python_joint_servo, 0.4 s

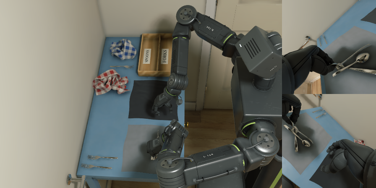R joints 99 46 -123 132 -133 62 -82, 407 -118 874, -18 7 -98, 98 8 -17, 44, tips 12 11 105, 20 67 105, 5 68 105, -8 33 55, -18 33 50. L joints 95 25 -126 123 37 -74 121, 443 70 840, 0 0 -100, -100 -10 0, 0, tips 12 -29 104, 20 -39 105, 4 -41 103, -9 -36 47, -18 -35 42. Torso joints 704. Base. Camera 350 739 2154, 11 -60 -79, -99 -8 -8
right.servo_j([1.736, 0.798, -2.146, 2.308, -2.330, 1.078, -1.428])
right.gripper.move(0.044)
right.move_thumb(0.012, 0.011, 0.105)
right.move_index(0.020, 0.067, 0.105)
right.move_middle(0.005, 0.068, 0.105)
right.move_ring(-0.008, 0.033, 0.055)
right.move_little(-0.018, 0.033, 0.050)
left.servo_j([1.664, 0.444, -2.203, 2.140, 0.650, -1.294, 2.111])
left.gripper.move(0.000)
left.move_thumb(0.012, -0.029, 0.104)
left.move_index(0.020, -0.039, 0.105)
left.move_middle(0.004, -0.041, 0.103)
left.move_ring(-0.009, -0.036, 0.047)
left.move_little(-0.018, -0.035, 0.042)
torso.move(0.704)
base.move(0.000, 0.000, 0.000)

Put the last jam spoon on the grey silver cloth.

right.servo_j([1.730, 0.797, -2.148, 2.306, -2.338, 1.077, -1.424])
right.move_middle(0.005, 0.067, 0.105)
left.servo_j([1.591, 0.429, -2.227, 2.104, 0.579, -1.293, 2.138])
left.move_thumb(0.014, -0.040, 0.101)
left.move_index(0.018, -0.033, 0.102)
left.move_middle(0.004, -0.036, 0.100)
torso.move(0.705)
